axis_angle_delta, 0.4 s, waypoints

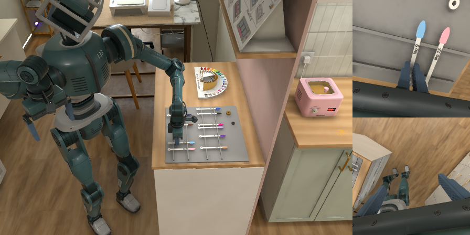R 375 -300 506, 0 0 -100, 0 -100 0, 110. L 390 234 27, 0 0 -100, 70 -71 0, 7. Base. Camera 1137 -554 1191, -51 53 -68, 73 68 -1

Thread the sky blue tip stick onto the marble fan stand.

left position: -0.3 0.6 1.8; rotation: 0.62 -0.78 0.07 0.5; gripper: 0.0
base: 0.0 0.0 0.0
